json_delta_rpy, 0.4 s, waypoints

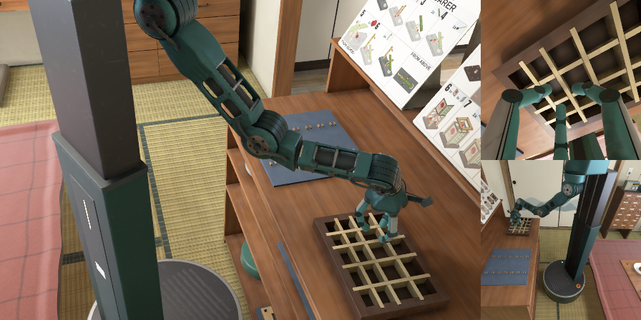R 375 -448 832, 1 -2 -100, -100 -5 -1, 37, tips 0 -26 152, 26 15 152, -22 13 152. Base. Camera -449 -806 1724, 53 56 -64, 75 -66 4

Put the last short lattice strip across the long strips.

{"arm": {"position": {"x": -4.5, "y": 6.6, "z": 10.6}, "grip": 0.37, "thumb": {"thumb_x": 0.0, "thumb_y": -12.1, "thumb_z": 0.3}, "index": {"index_x": 7.6, "index_y": 4.4, "index_z": 0.0}, "middle": {"middle_x": -11.4, "middle_y": 6.7, "middle_z": 0.0}}}
